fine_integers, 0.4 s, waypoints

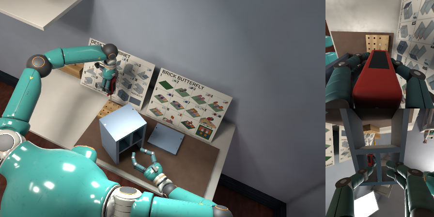R 321 -163 164, 46 89 -1, -89 46 0, 30, tips 0 -24 145, 12 22 146, -12 23 146. L 565 122 233, -4 0 -100, 100 -5 -4, 35, tips 0 25 144, 12 -27 146, -12 -27 146. Base. Camera -190 -337 1284, 58 12 -80, 38 -91 13
32092,-16251,16407,-8579,14054,8483,2959,0,-2403,14508,1152,2249,14646,-1151,2282,14622,56547,12238,23332,-22550,-21493,460,3512,0,2533,14435,1151,-2693,14594,-1152,-2686,14602,0,0,0

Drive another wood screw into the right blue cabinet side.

32075,-16266,16381,-8567,14079,8502,2999,0,-2425,14494,1151,2299,14641,-1152,2319,14632,56531,12228,21692,-22582,-21535,397,1995,0,-985,12679,1152,298,13474,-1151,213,13532,-20,-45,2
